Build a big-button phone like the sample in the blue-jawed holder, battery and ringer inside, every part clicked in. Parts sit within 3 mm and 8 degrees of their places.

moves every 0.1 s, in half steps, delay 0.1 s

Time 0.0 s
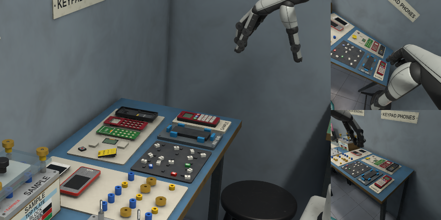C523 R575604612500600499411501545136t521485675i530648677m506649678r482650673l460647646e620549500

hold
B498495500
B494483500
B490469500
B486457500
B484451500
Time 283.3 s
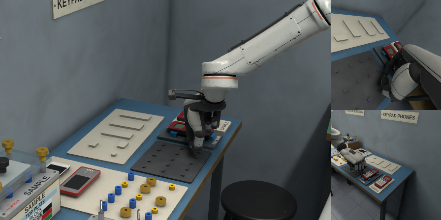C523 R528670599500600500484500599000t524551655i526580657m509561600r486557589l470557580e623549546

R507474518500448503500m500500496r500501496l500501497
R506490513500444503500t500504498m500501496r500501496l500501497
R506498510500452503500
R505498509500460503500m500502498r499501497l500500498
R504496507498464501500
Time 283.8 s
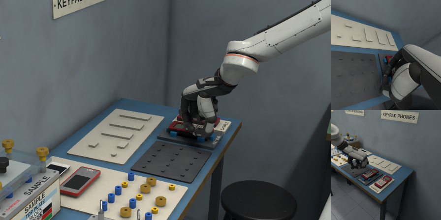C523 R530664603500600499442501581000t525551655i526581657m509562593r486558583l469558575e635547544

R504498507498468501500
R502498506500472503500
R502498506500476503500
R502498506498476501500
R502498506498474501500
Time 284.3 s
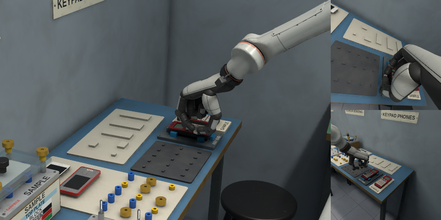C523 R530663605499600498421501561000t525551655i526581657m509563592r486559582l469558574e636547544

R502498506498474501500
R504498505500474500500
R504500505500474500500
R502498506498472501500
R502498506498468501500
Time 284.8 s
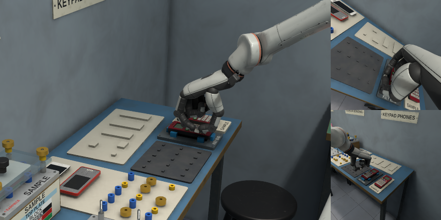C523 R531663606500600497408501540000t525551655i526581657m509563592r486559582l469558574e635547546

R504500507498460501500
R503500510498456501500
R503500510498450501500
R505500512497444500500
R505502512497440500500
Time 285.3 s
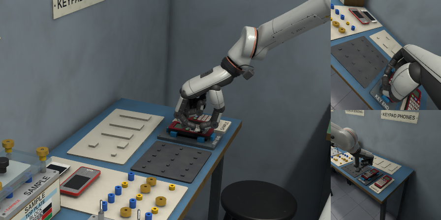C523 R531663608500600496400500496000t525551655i526581657m509563592r486559582l469558574e627549555

R505502512496440498500
R505502512497440497500
R505504512497440497500
R506504510497440497500t501505497i500497499m500500499r500502500
R506504510497440497500
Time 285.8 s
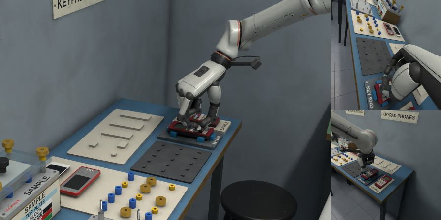C523 R532663611503600496415500447000t525551655i526581657m509563592r486559582l469558574e617554567

R506506513497444497500
R506508513499450496500
R508512512499460496500
R508516512499472496500
R505512509499484496500
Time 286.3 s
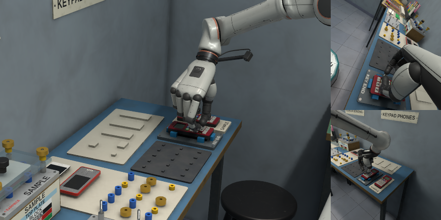C523 R533665615505600496450500414000t525552654i526581658m509563591r486560582l469558574e606562578

R503504503
hold
hold
R504500499
R504502499500498500500t500504499i501496498
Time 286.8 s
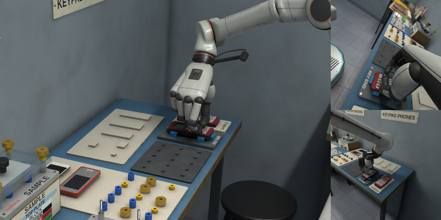C523 R533667616507600496456500410000t525552654i526581658m509563591r486560582l469558574e604565580

hold
R502500499
R502502499
R502504499
R503502500
